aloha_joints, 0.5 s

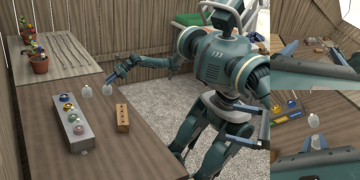R joints -17 40 20 121 -147 57 16, 454 -441 84, 80 -11 -59, -13 -99 0, 27. L joints -9 53 55 103 -51 82 -28, 368 434 359, 63 -78 -7, -72 -61 32, 110. Torso joints 398. Base. Camera 925 881 825, -39 -78 -50, -90 42 4
[-0.156, 0.928, 0.959, 1.792, -0.890, 1.432, -0.483, 1.00, -0.298, 0.701, 0.357, 2.105, -2.570, 0.988, 0.273, 0.24, 0.398, 0.000, 0.000, 0.000]

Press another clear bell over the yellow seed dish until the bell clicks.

[-0.156, 0.928, 0.959, 1.792, -0.890, 1.432, -0.483, 1.00, -0.304, 0.686, 0.345, 2.087, -2.583, 0.960, 0.263, 0.24, 0.398, 0.000, 0.000, 0.000]
